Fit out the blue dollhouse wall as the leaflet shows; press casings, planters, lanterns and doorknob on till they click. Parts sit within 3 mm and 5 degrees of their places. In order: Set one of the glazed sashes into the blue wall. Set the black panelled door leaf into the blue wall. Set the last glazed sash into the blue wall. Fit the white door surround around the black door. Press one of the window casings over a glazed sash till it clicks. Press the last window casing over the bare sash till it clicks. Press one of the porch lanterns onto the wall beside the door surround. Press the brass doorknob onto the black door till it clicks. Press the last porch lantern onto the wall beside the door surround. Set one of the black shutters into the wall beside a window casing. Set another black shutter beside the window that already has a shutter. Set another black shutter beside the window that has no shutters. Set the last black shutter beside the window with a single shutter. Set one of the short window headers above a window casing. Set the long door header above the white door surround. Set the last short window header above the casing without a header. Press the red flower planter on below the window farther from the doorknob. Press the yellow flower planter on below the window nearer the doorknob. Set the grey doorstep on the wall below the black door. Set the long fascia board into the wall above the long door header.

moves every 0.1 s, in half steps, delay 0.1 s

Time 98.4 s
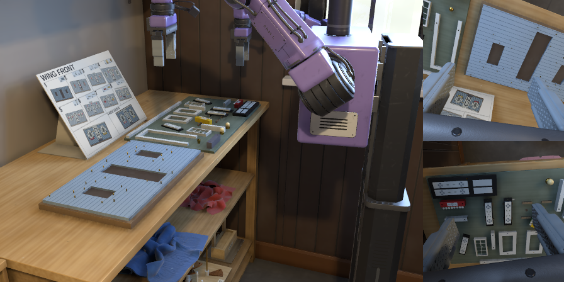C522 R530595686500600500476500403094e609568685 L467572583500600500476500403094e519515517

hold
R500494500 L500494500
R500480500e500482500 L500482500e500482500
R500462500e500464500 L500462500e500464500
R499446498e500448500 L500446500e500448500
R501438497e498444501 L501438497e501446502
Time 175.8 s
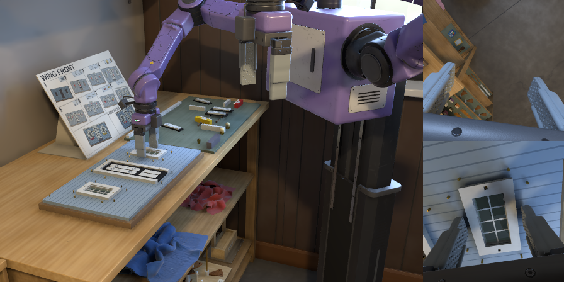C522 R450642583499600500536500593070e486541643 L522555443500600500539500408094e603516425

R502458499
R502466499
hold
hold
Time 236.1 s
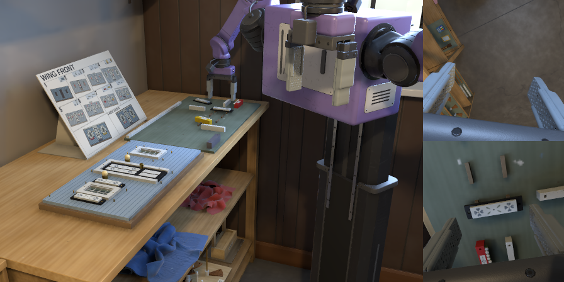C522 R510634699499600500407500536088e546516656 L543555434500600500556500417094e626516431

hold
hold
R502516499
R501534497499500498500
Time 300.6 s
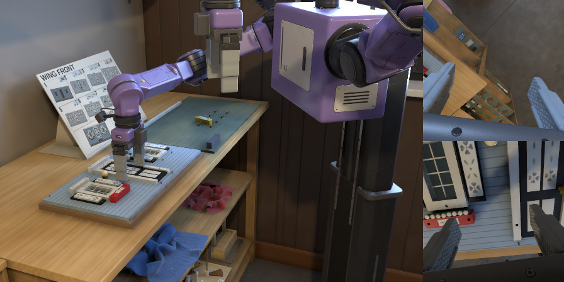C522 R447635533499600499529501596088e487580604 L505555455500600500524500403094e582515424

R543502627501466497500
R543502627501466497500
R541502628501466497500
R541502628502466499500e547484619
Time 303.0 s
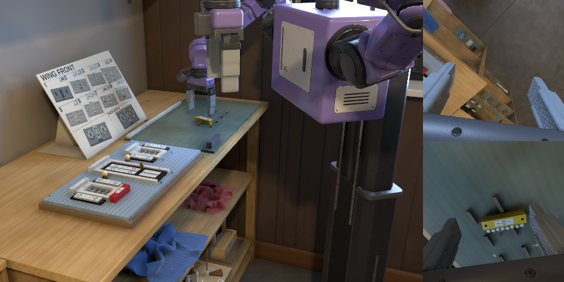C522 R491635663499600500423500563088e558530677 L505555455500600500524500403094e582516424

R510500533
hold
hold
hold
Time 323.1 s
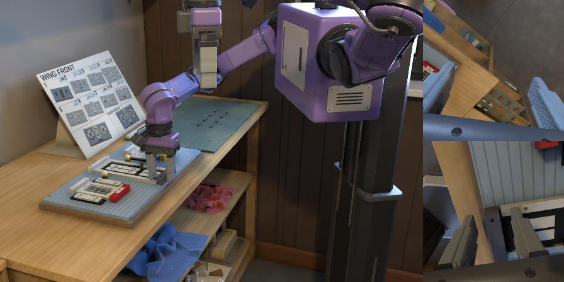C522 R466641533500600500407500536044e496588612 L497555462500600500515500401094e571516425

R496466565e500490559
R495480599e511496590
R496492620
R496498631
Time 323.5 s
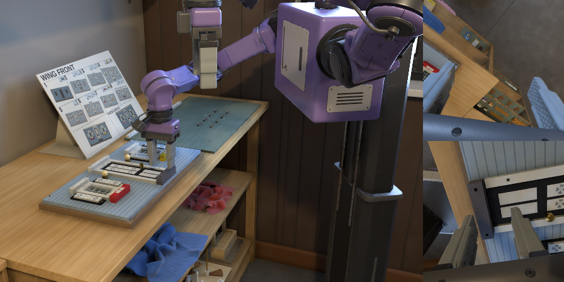C522 R466635545500600499407500536044e496586621 L497555462500600500515500401094e571516425

R497500633
R496500631
R496502631e549484601
R494502632e554480598
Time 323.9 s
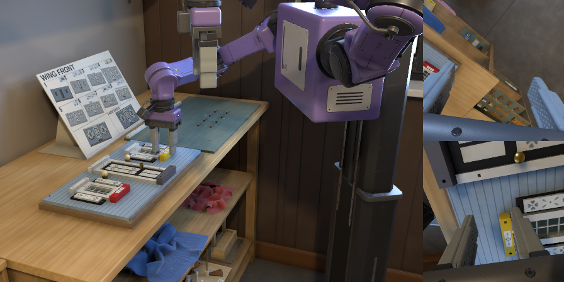C522 R465635567500600499407500536044e501584641 L497555462500600500515500401094e571516425

R495502634e558476592
R495502634e561468587
R494502632e562464580
R496502631e564458573
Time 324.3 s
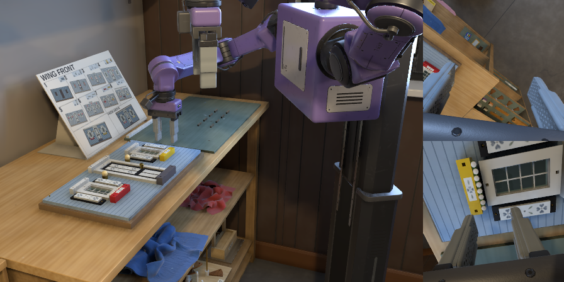C522 R464635594500600499407500536044e515578661 L497555462500600500515500401094e571516425

R496502631e564454566
R496500631e561450559
R494500632e557442552
R494500632e554438544
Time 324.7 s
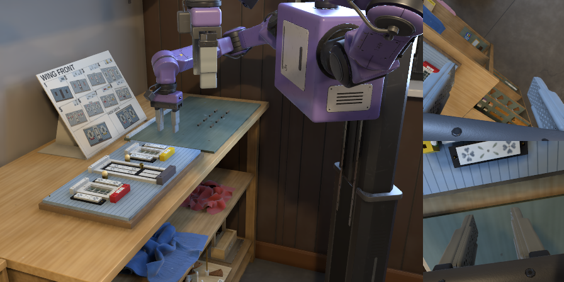C522 R464636617500600499407500536044e526570672 L497555462500600500515500401094e571516425

R494502632
R496502631
R496502631
R496500631
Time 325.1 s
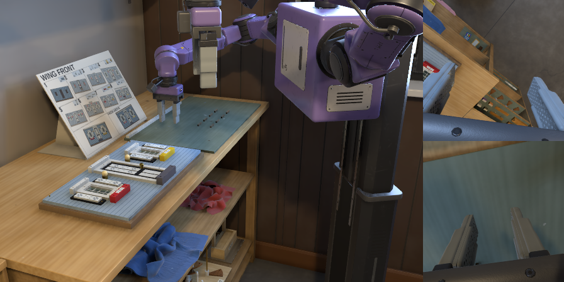C522 R463636637500600499407500536044e533562677 L497555462500600500515500401094e571515425

R496500631
R494500632
R494500632
R494500632
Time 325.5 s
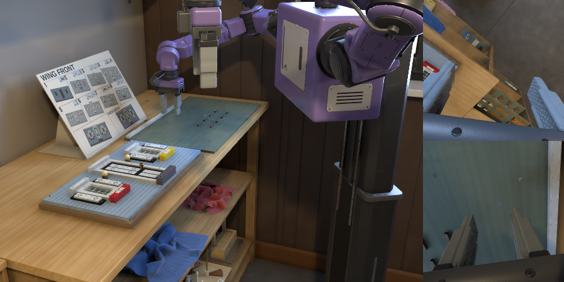C522 R462636663500600499407500536044e540554680 L497555462500600500515500401094e571515425

R495500629
R495502629
R495502629
R495502629
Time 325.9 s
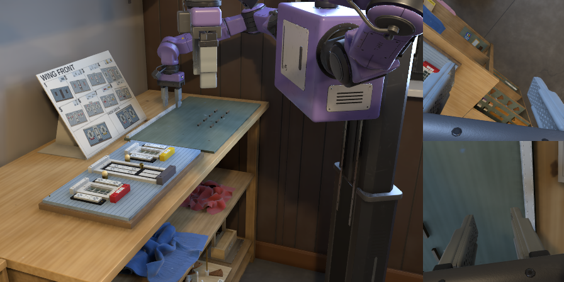C522 R461636683500600499407501536044e540553680 L497555462500600500515500401094e571515425

R495500627
R496500618
R495500604e469534485
R496500584
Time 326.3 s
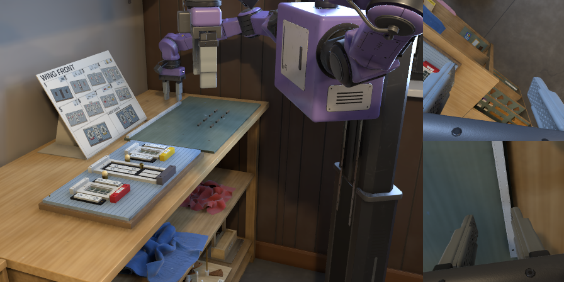C522 R461636705500600499407501536044e537556679 L497555462500600500515500401094e571515425

R498502565
R498500543
R497500522
hold
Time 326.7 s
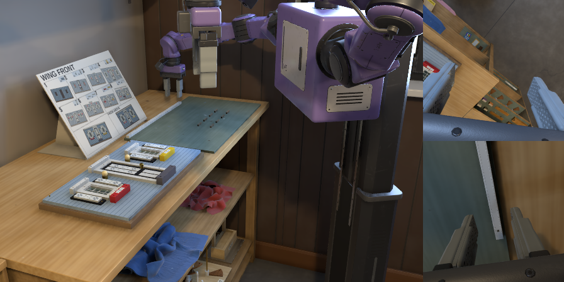C522 R460636716500600499407500536044e532562677 L497555462500600500515500401094e571516425

hold
hold
R494500479502502499485
R486500456
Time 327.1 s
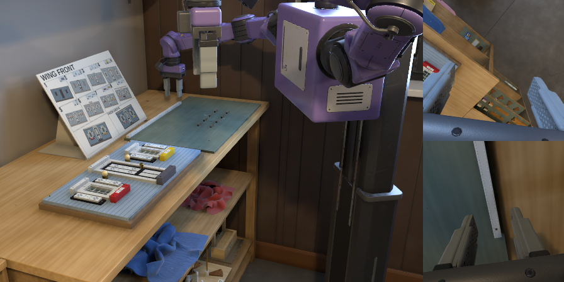C522 R460636716500600500407500536032e531562676 L497555462500600500515500401094e571516425

R477500430
R471502419
R470512417
R473526425
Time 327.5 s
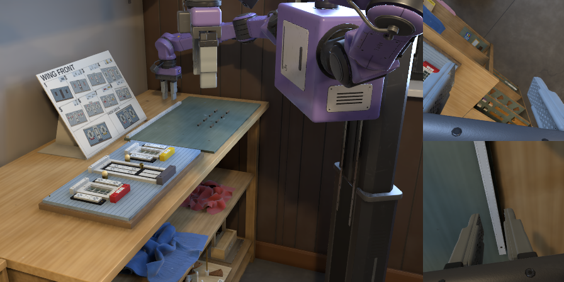C522 R456637705500600501407500537029e532561677 L497555462500600500515500401094e571515425

R482542449500500500500
R491552476
R498550494
R500538500
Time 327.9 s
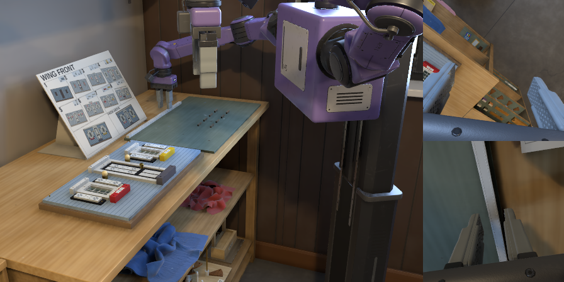C522 R453644697501600501407500537029e530563676 L497555462500600500515500401094e571516425

R501522497
hold
hold
hold
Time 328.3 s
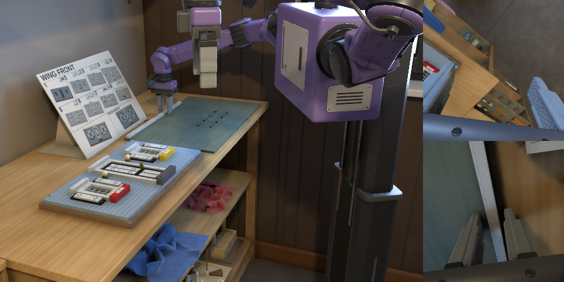C522 R453648697500600500407500537029e529565675 L497555462500600500515500401094e571516425

hold
R499500503500500500471
hold
hold
hold
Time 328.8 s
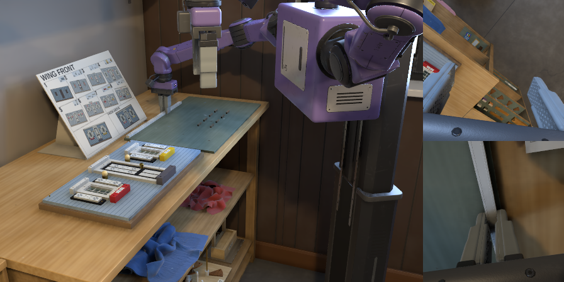C522 R453648697500600500407500537012e529565675 L497555462500600500515500401094e571516425

R502486499
R502466499
R497444486
R490432459
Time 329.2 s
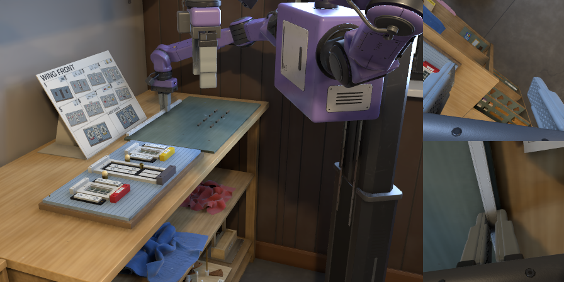C522 R453645697500600501407500537012e530564675 L497555462500600500515500401094e571516425

R480438426e510486505
R473456399e499500498
R468478382
R465492372
